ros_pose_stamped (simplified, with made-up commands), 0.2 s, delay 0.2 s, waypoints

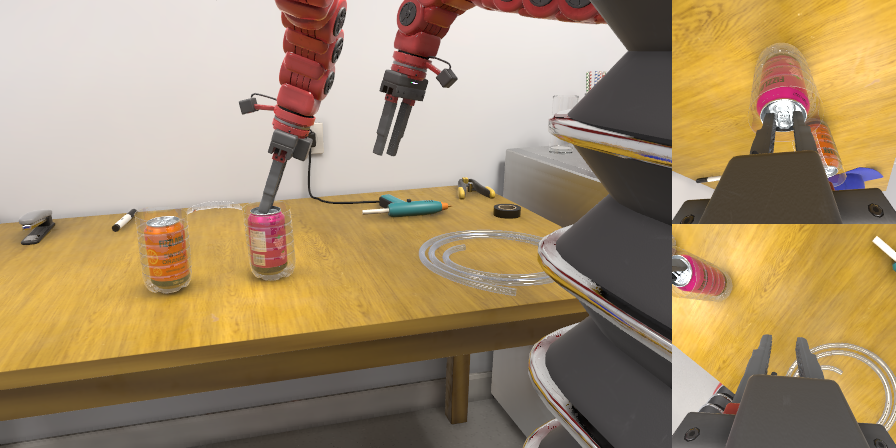R 707 17 209, 9 27 -96, 51 -84 -19, 27. L 669 246 133, 11 34 -93, -95 30 0, 19. Camera -276 307 391, 94 -18 -30, -20 -98 -3
right_pose: {position: {x: 0.7072, y: 0.0166, z: 0.2093}, orientation: {x: -0.955, y: -0.260, z: -0.079, w: 0.120}}
right_gripper: {position: 0.0273}
left_pose: {position: {x: 0.6693, y: 0.2464, z: 0.1328}, orientation: {x: -0.583, y: 0.792, z: 0.107, w: 0.146}}
left_gripper: {position: 0.0188}

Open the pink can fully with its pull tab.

right_pose: {position: {x: 0.7067, y: 0.0203, z: 0.2092}, orientation: {x: -0.953, y: -0.266, z: -0.083, w: 0.122}}
left_pose: {position: {x: 0.6688, y: 0.2472, z: 0.1453}, orientation: {x: -0.676, y: 0.724, z: 0.071, w: 0.120}}
left_gripper: {position: 0.0190}
